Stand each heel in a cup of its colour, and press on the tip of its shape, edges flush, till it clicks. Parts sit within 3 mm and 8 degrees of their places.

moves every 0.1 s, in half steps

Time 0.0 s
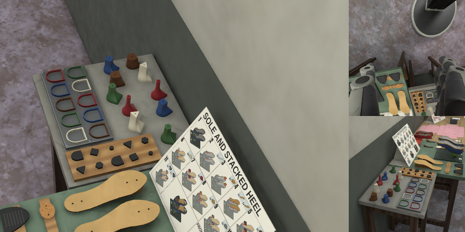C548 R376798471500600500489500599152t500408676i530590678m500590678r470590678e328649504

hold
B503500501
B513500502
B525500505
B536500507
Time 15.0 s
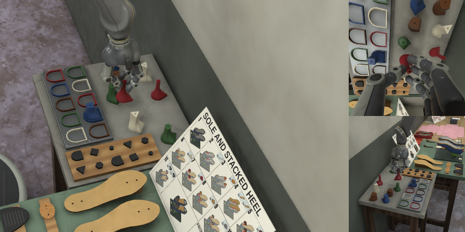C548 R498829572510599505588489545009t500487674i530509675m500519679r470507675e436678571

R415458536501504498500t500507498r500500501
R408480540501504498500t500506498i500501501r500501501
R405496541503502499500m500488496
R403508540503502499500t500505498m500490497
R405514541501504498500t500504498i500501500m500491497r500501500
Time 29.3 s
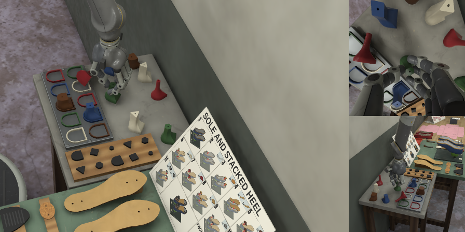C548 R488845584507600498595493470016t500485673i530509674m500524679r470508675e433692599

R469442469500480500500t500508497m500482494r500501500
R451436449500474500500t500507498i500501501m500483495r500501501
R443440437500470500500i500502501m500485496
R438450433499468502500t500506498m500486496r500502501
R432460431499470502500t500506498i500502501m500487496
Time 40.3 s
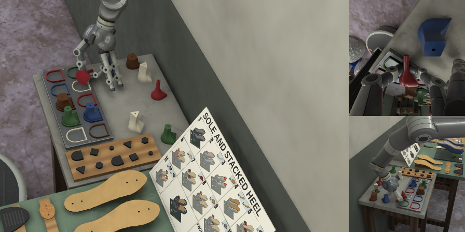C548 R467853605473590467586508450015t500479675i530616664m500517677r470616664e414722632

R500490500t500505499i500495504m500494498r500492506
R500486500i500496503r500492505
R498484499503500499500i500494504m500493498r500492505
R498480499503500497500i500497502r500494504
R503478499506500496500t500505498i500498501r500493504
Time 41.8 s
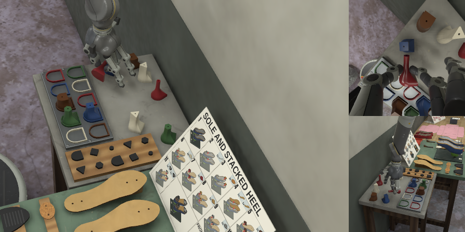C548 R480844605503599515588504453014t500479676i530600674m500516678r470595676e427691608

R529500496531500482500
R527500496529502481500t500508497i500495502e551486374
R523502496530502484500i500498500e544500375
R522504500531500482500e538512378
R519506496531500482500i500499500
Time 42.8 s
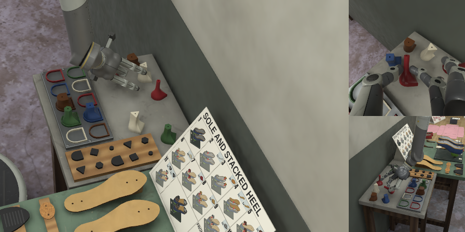C548 R491846604532572561588501453013t500480676i530595676m500516678r470595676e445699558

R502510501522500487500
R501508498520500488500
R499506497516500491500
R498504499510500495500
hold
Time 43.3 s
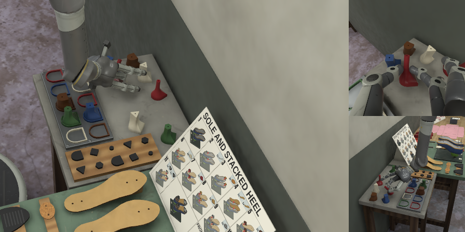C548 R491848604537560570588500453013t500480676i530595676m500516678r470595676e447709549

hold
hold
R501506498
R500512500
R500510500
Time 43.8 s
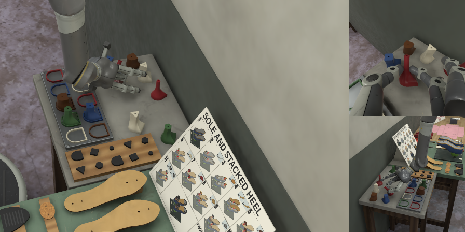C548 R491849604537560571588500453013t500480676i530595676m500516678r470595676e447710549

R498508499
R496506494
R495504490
R494506487
R494506489
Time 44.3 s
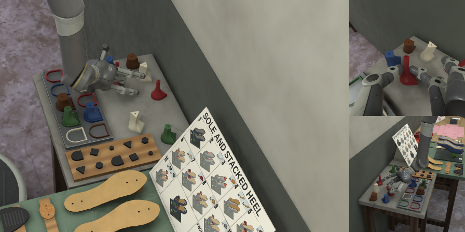C548 R490850603538560571588500453013t500479676i530595676m500516678r470595676e448711547

R494506489
R494508489
R494508489
R495508492
R495508492
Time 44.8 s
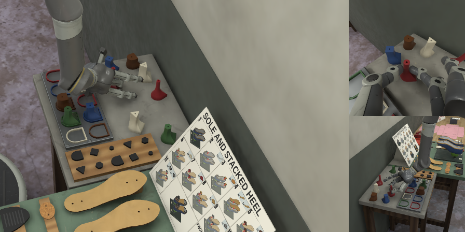C548 R489851599538560571588500453013t500480675i530595676m500516678r470595676e447712546

R495508492
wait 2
R496506499
hold
Rt500505498m500492497
R496504499t500502499m500497499
Rt500499500m500501500
R498500499t500498500m500502500
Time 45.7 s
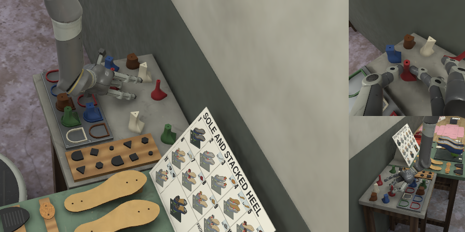C548 R488852599538560571588500453014t500479675i530595676m500517678r470595676e447712545

R498496499t500496500m500503500
R500484500t500495500m500504500
R499470502t500488500i500514493m500513500r500514492
R499464502t500481500i500517491m500520500r500517491
R500466500t500483500i500521488m500519500r500520487
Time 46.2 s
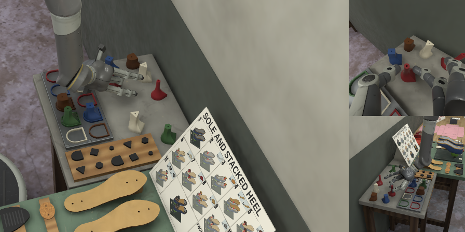C548 R488846599538560570588500453037t500469676i530604671m500529678r470605671e446707545

R500466500t500488500i500517488r500516489
R500464500i500513490r500513490
R500464500i500509493
R500468500499500502500r500505496
R501480503487500506500r500503498
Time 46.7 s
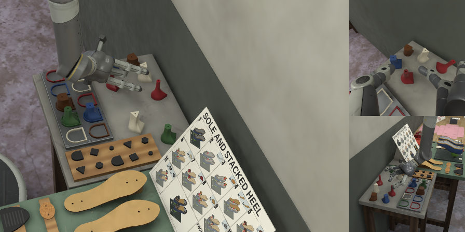C548 R488836598538561570588500453061t500457676i530624658m500541678r470623659e444697546

R500492504475498510500i500501499
R502496507470498512500
R502498505472498513500
R502498501482500508500r500501499
Rr500502498
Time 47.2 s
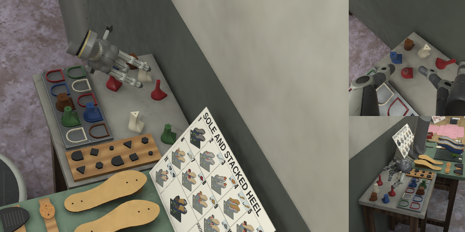C548 R488836599530577556589498454061t500457676i530625657m500541678r470623658e441686560

hold
hold
Rt500499500m500501500
Rt500492503i500495504m500508502r500498502
Rt500476505i500485511m500520503r500487509
Rt500461503i500475517m500539502r500476515
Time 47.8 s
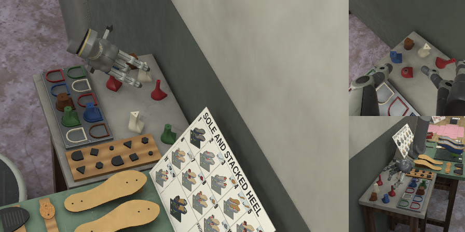C548 R488836599530578555589498454075t500450678i530620661m500548680r470619662e441686560

Rt500458498i500473516m500540499r500477514
Rt500472497i500478512m500527498r500485508
Rm500515497r500489505
Rt500491497
hold
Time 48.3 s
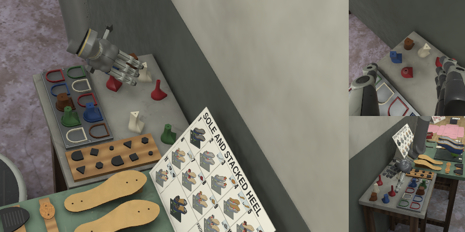C548 R488836599530578555589498454152t500411677i530591678m500589679r470593678e441686560

R500500500497500501500t500501498i500495500m500497499r500493500
R499500502495500502500t500511499i500488500m500489499r500487500
R501498503490500505500i500488500
R501498503485498505500t500510499i500489499m500489499r500489499
R501498503485498505500t500508500i500489500m500489500r500489500
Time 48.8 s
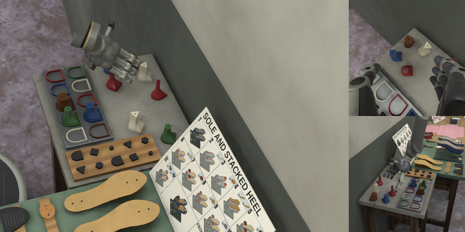C548 R488836599527584548589497455133t500420676i530576678m500576678r470576678e439684564

R499500502487500506500t500507500i500489500m500488500r500489500
R501498503487500506500t500507500i500488500m500487500r500488500
R501498503485500505500t500507500i500488500m500488500r500488500
R501498503485500505500t500507500i500488500m500488500r500488500
R500500504485498505500t500508500i500488500m500487500r500488500
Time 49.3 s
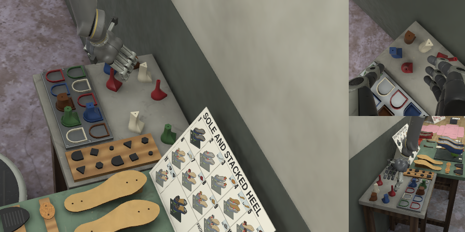C548 R488835600522590537589496455105t500430676i530559678m500558678r470559678e437681571

R501500503485498505500t500509500i500488500m500488500r500488500e492494527
R501500503487500506500t500510500i500488500m500488500r500488500
R501498503487500506500t500511500i500488500m500488500r500488500
R500500504485500505500t500511499i500488500m500488500r500488500
R500500504485500505500t500511499i500488500m500488500r500488500
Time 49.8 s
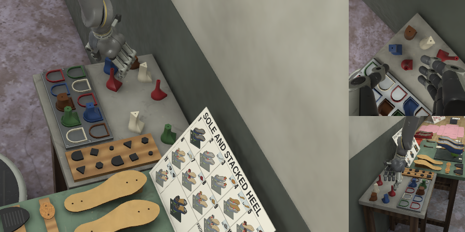C548 R488836600517595525590495456074t500443676i530541678m500540678r470541678e434680583

R499500502485500505500t500510500i500488500m500488500r500488500
R499498502485500505500t500512500i500488500m500488500r500488500
R501500503486498503500t500512500i500488500m500488500r500488500
R501500503486498503500t500512500i500494500m500495500r500494500
R501500503487500506500t500512500i500495500m500495500r500495500
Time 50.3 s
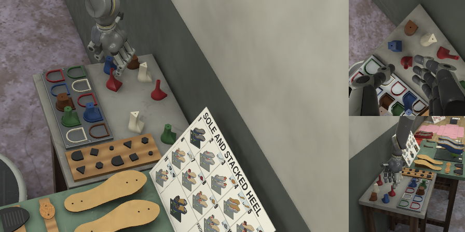C548 R488836600513598513590494458044t500459676i530526678m500526678r470526678e428683599

R500500504487500506500t500512500i500496500m500497500r500496500
R500500504485500505500t500512500
R501500503485500505500t500512500m500498500
R499500502485500505500t500502499i500498499m500497499r500498499
R501500503486498503500t500503500i500499500m500499500r500499500
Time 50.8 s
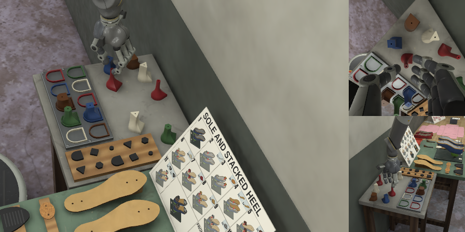C548 R488836601508600499591493459027t500472676i530522678m500522678r470522678e422689614

hold
Rt500505499i500498500m500499500r500498500
Rt500501500i500501500m500501500r500501500
Rt500503500i500499500m500499500r500499500
Ri500501500m500501500r500501500
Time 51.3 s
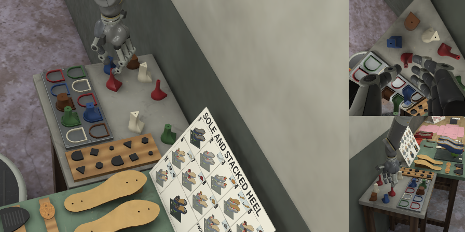C548 R488836601508600497591492459025t500474676i530522678m500522678r470522678e421691616

hold
hold
R496508499500502500500
R494516498500504500500
R496524499
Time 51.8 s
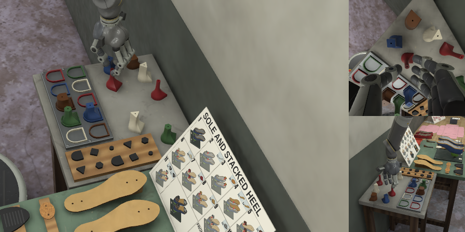C548 R488838601507600497590492458024t500476676i530522678m500523678r470522678e421692617

R500528500500502500500
R500526500
R498520499
R500510500
hold
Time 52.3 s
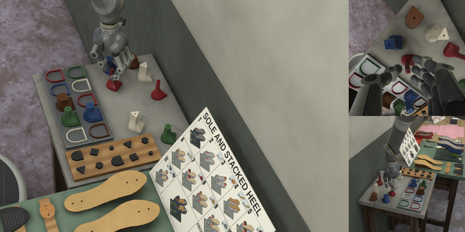C548 R488843601507600497590492457024t500476676i530522678m500523678r470522678e423696617

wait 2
Rt500504500i500495500m500492500r500495500
Rm500490500
Rt500504500m500495500r500495500
Rt500504500i500495500m500495500r500495500
Rt500504500i500495500r500495500
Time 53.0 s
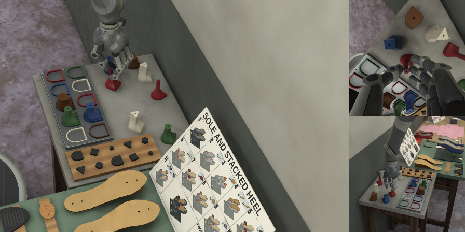C548 R488843601507600497590492457013t500479676i530517678m500516678r470517678e423696617

Rt500504500
R500498500t500504499i500499499m500498499r500499499
R500496500t500511495i500496498m500494497r500496498
R494486498500496500500t500517492i500493496m500490495r500493496
R485472499498490499500t500514494i500494498m500490496r500494498
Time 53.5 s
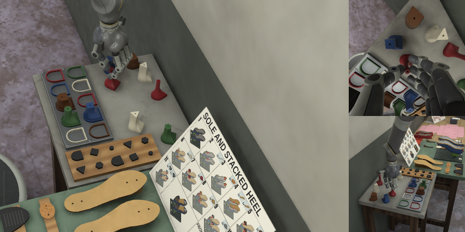C548 R487843601507600497590492458009t500483675i530512677m500516678r470512677e423695616

R464466499499480497500t500512495i500495498m500487495r500495498
R434468498500470496500m500484495
R416476496498466495500
R410482495497466497500t500509496r500499500
R409490497499466497500t500509497i500500501m500484494
